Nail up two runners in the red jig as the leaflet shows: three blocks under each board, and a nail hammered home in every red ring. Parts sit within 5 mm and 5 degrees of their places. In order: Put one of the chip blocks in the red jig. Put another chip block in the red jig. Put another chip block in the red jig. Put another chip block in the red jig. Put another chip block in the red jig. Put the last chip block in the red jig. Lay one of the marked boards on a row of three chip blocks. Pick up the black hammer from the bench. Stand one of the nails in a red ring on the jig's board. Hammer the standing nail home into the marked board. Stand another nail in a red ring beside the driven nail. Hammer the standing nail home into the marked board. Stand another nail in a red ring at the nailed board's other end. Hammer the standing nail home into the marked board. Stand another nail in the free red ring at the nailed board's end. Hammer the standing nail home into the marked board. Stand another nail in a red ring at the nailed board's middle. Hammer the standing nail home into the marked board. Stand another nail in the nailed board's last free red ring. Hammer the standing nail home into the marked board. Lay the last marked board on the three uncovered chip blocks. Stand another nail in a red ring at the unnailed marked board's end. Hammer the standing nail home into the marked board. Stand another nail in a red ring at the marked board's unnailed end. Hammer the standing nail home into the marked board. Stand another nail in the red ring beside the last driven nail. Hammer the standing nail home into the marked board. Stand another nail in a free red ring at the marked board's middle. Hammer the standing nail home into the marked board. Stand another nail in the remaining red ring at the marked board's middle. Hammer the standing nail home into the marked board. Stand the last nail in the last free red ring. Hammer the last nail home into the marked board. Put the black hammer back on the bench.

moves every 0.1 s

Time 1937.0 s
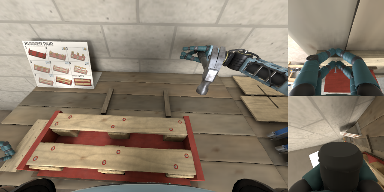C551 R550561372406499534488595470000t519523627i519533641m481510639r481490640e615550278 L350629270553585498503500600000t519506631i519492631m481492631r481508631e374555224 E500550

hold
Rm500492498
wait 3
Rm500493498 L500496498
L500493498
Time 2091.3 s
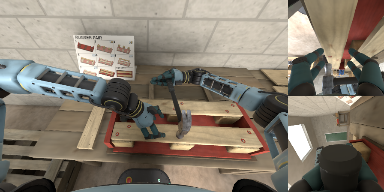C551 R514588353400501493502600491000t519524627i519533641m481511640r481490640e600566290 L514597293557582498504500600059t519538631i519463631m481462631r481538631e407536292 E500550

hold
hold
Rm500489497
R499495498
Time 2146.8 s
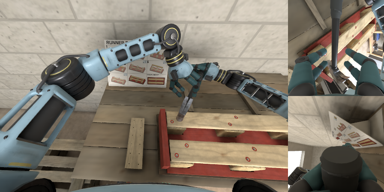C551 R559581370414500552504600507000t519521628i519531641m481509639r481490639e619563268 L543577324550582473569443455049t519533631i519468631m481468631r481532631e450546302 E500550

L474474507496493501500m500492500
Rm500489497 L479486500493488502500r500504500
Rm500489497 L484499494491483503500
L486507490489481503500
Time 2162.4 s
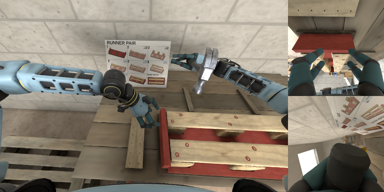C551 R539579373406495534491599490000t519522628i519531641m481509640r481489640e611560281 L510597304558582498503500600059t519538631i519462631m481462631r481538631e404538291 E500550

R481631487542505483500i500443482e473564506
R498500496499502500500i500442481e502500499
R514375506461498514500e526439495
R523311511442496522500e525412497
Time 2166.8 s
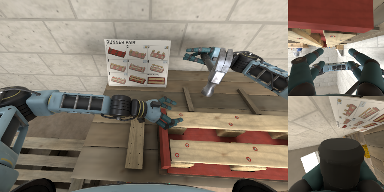C551 R554562370406499535488595470000t519523627i519532641m481510639r481490639e616554275 L530593305591539512487500599059t519538631i519462631m481462631r481538631e404562291 E500550

hold
hold
Rt499533463
L500498498
L504490497
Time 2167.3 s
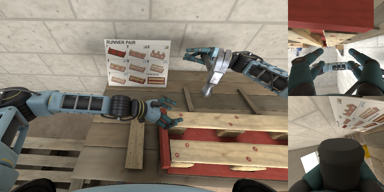C551 R554562370406499535488595471000t518523627i519532641m481509639r481490639e616554275 L530593305591539512487500599059t519538631i519462631m481462631r481538631e404563291 E500550

Rm500493499 L510483494500502500500
L514483487500505500500e514482511
Rm500493499 L516489479500509500500e517479512
R502499498t500533463 L517495473500512500500
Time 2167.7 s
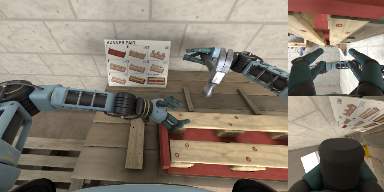C551 R554563370406498535488595471000t518523627i519532641m481513640r481490639e616554275 L535589302592539508492500600059t519538631i519462631m481462631r481538631e408559294 E500550

R505500498m500489498 L517497471500514500500
R512501498 L517498471500514500500
R516501498 L516498473500513500500
R513501498 L511499480
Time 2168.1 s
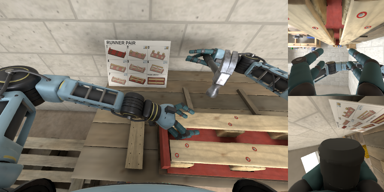C551 R558564370406499535488595471000t518523627i519532641m481514640r481490639e616555275 L542588291592539491510500600059t519538631i519462631m481462631r481538631e416550298 E500550

Rm500488497 L505499489501504500500
L500499495
Rm500489497
hold
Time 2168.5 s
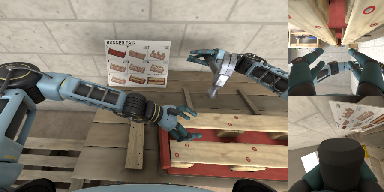C551 R559564370406499535488595471000t518523627i519532641m481509639r481490639e616555275 L543588290592539490512500599059t519538631i519462631m481462631r481538631e418548299 E500550

Rm500491498
hold
R500497498m500492498
L499500497
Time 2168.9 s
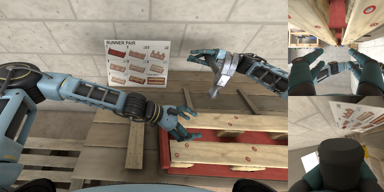C551 R559564370406499535488595471000t518523627i519532641m481509639r481490639e616555275 L543588290592539490512500599059t519538631i519462631m481462631r481538631e418548299 E500550

hold
Rm500492498
Rm500492498
Rt501533463
hold
B500498500
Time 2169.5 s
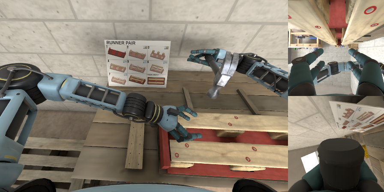C551 R559564370406499535488595471000t519523627i519532641m481508639r481490639e616555275 L543588290592539490511500599059t519538631i519462631m481462631r481538631e418549299 E500550

B500494500
Rt500533463 B499486500
Rm500493499 B499478500
B499471500
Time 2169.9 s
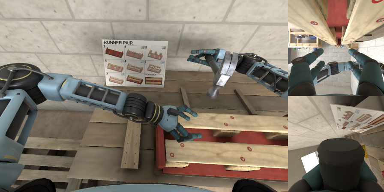C551 R560564370406499535488595471000t519523627i519532641m481511640r481490639e616555274 L543588290592539490512500599059t519538631i519462631m481462631r481538631e418549299 E500550

Rm500494499 B498464500
Rt499533463m500493499 B498458500
Rm500494499 B498452500
B497447499
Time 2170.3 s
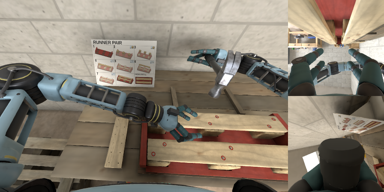C551 R560564370406499535488595471000t518523627i519532641m481515641r481490639e614555275 L543588290592539490512500599059t519538631i519462631m481462631r481538631e416549299 E500550

Rm500492498 B497442500
B497439500
Rm500490498 B497436500
Rm500488497 B497434499
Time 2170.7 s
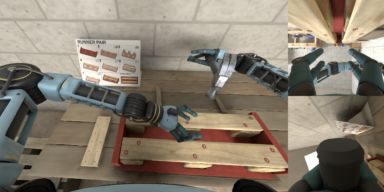C551 R560564370406499535488595471000t518523627i519532641m481513640r481490639e617555274 L543588290592539490511500599059t519538631i519462631m481462631r481538631e418549299 E500550

Rm500489498 B497433500
R499498498m500488498 B497433500
B496433500
Rt500533463 L499499498500500500500 B496435500
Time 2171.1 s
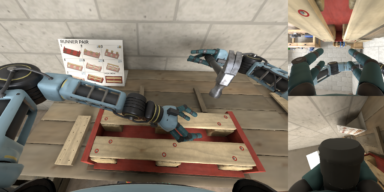C551 R559564370406499535488595470000t518523627i519532641m481512640r481490639e613555274 L543588290592539490511500599059t519538631i519462631m481462631r481538631e415549299 E500550

Rm500491498 L499499497 B497437500
Rm500490498 B498440500
B498444500
Ri500441480 B497450500
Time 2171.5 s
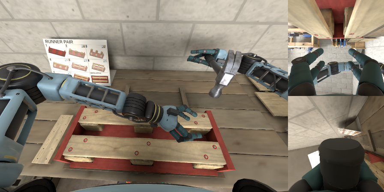C551 R559564370406498535488595470000t519523627i519532641m481513640r481490639e613555275 L543588290591539489512500599059t519538631i519462631m481462631r481538631e415549299 E500550

Ri500441481m500489497 L498499498 B497455499
Ri500441480 B498461499
B499468500
Ri500441481m500489497 B499475500
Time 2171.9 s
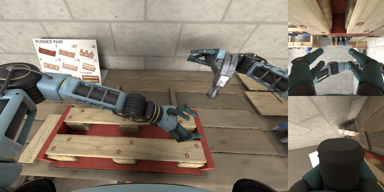C551 R559564370406498534488595471000t519522627i519531641m481509639r481490639e614555275 L543588290591539490512500599059t519538631i519462631m481462631r481538631e416548299 E500550

B499482500
B499489500
hold
Ri500441480
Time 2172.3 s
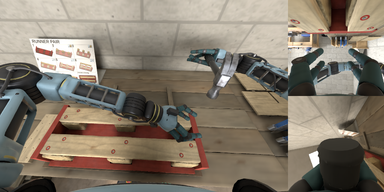C551 R559564370406498534488595471000t519522627i519532641m481508639r481490639e616555275 L543588290591539490512500599059t519538631i519462631m481462631r481538631e417548299 E500550

Ri500441481
Ri500441480
Ri500441481
Ri500441480m500492498
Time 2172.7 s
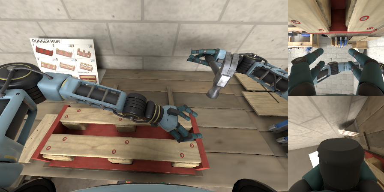C551 R560564370406499535488595471000t519522627i519532641m481508639r481490639e616555274 L543588290591539489512500599059t519538631i519462631m481462631r481538631e418548299 E500550

hold
Ri500441481
hold
hold
Ri500441480m500493499
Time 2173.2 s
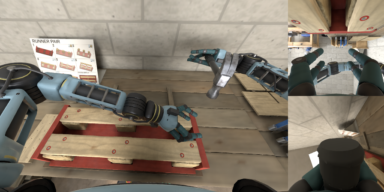C551 R560564370406499535488595471000t519522627i519532641m481508639r481490639e617555274 L543588290591539489512500599059t519538631i519462631m481462631r481538631e418548299 E500550

Ri500441481
Ri500441480 L499500498
Ri500441481m500491498 L498501498
Ri500441480m500489497 L498504499
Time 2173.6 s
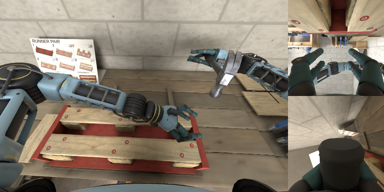C551 R560564370406498535488595471000t519522627i519532641m481513640r481490639e616555275 L543588290591539489512500599059t519538631i519462631m481462631r481538631e418549299 E500550

Rm500488497 L497507499
Ri500441481 L497511499
L496513500
L496513500
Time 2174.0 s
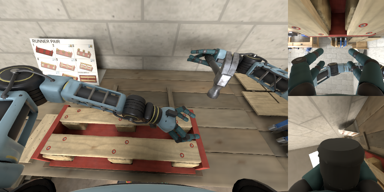C551 R559564370406499535488595471000t519522627i519532641m481509639r481490639e616555274 L542592290592539489512500599059t519538631i519462631m481462631r481538631e418551299 E500550

Ri500441480
Ri500441481
Ri500441480
Ri500441481m500493499
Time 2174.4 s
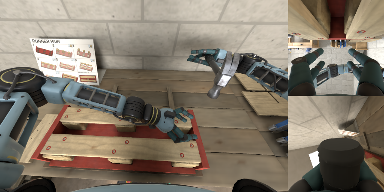C551 R560564370406499535488595471000t519522627i519532641m481509639r481490639e616555274 L542594291591539489511500599059t519538631i519462631m481462631r481538631e418552299 E500550

Ri500441480
R498499498 L498500498500500501500
R496501499496500500500i500441481m500492498 L494500501500500504500
R494505499498500499500m500492498 L487500505501499508500
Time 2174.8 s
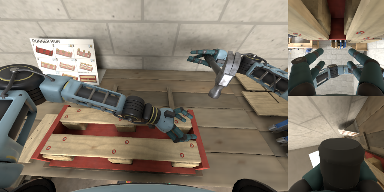C551 R559564370406498535488595471000t519522627i519531641m481514640r481490639e616555274 L541594291590541489512500599059t519538631i519462631m481462631r481538631e418550299 E500550

R490511499499500498500 L478501513502498513500e500452495
R488516499500500498500 L471501517502497517500e491463491
R485518500501500498500i500441480 L467502519502497520500e485476490
R485519500501500498500i500441481m500490498 L465502518502497521500
